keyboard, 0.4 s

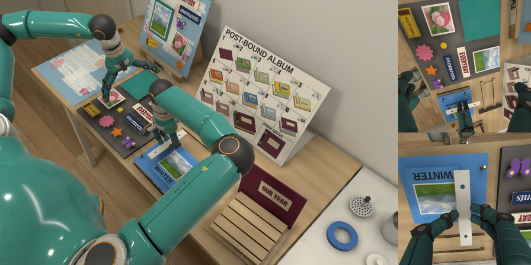R -97 892 655, 0 100 1, -68 -1 74, 18, tips 0 -18 145, 12 17 146, -12 17 146. L -215 791 814, 19 98 4, 86 -19 48, 126, tips 0 94 133, 12 -93 134, -12 -93 134. Base. Camera 963, 0 79 62, 100 -1 0

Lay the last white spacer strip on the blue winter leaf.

R> a31 f7 s4 e1 x15
